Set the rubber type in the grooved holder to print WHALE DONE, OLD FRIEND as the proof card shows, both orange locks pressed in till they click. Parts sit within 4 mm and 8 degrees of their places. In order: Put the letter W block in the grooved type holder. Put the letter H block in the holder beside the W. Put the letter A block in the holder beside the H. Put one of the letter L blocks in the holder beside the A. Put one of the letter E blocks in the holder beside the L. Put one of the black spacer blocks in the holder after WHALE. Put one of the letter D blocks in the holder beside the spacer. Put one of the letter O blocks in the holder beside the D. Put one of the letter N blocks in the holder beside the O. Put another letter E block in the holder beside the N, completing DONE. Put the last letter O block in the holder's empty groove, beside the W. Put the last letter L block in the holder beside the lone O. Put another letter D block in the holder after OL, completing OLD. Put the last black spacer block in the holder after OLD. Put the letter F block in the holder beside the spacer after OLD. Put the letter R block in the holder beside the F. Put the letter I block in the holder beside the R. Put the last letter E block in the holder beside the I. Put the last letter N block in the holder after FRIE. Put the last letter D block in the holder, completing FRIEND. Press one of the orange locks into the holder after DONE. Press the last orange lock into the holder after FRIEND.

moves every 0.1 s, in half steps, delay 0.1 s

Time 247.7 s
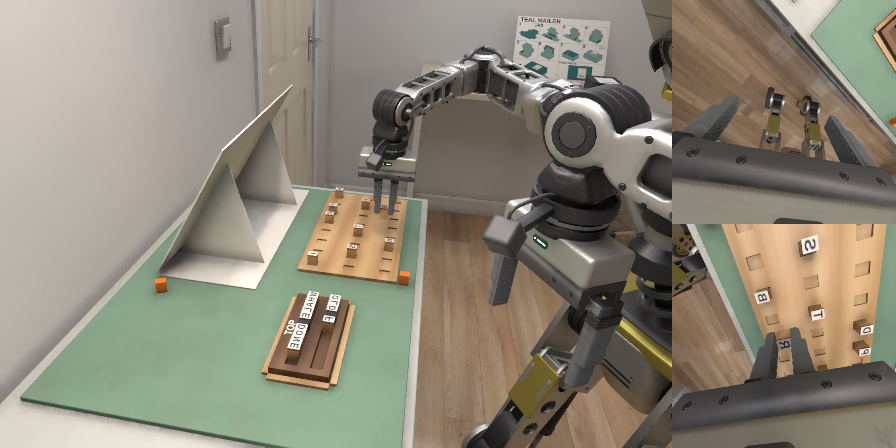C530 R527623477500600500402500518017e573564529 L553586348500600500467500594110e599544295

R463502396
R464500398e407532439
R467500398
R464498398
R466500397
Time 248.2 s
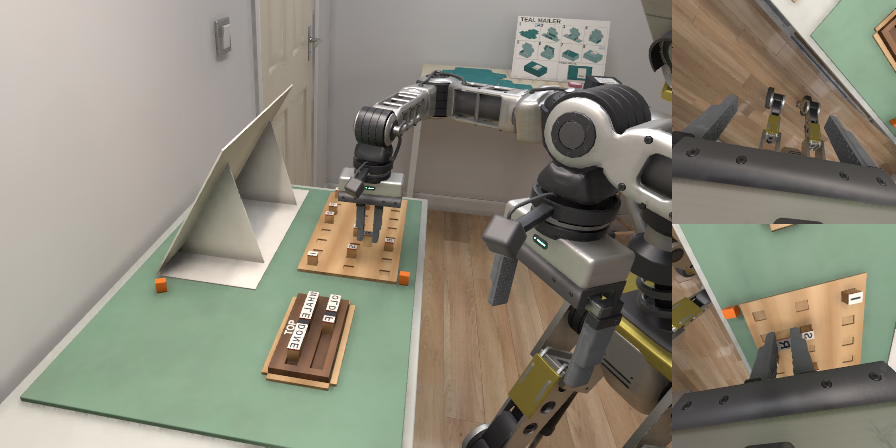C530 R518623450501600500402500518017e548573511 L553586348500600500467500594110e599544295

R466500397
R466502397
R464500398
R464502398
R467506401
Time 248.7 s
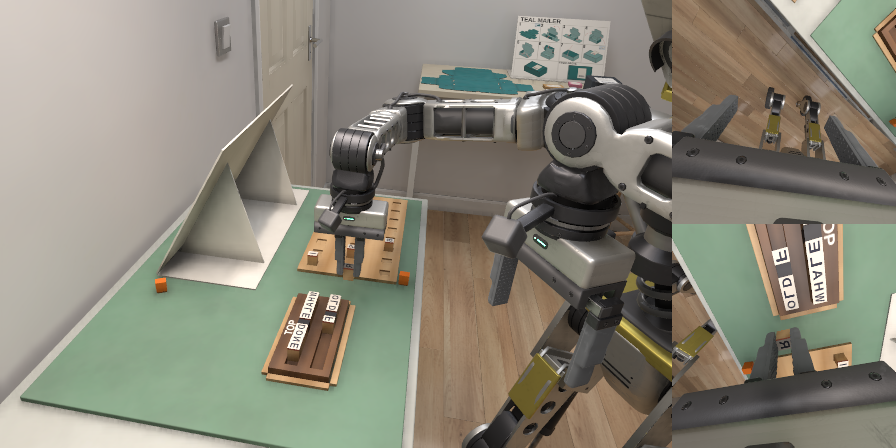C530 R508623422501600500402501518017e533577486 L553586348500600500467500594110e599544295

R469510407
R475516428
R482520453
R490514478
hold
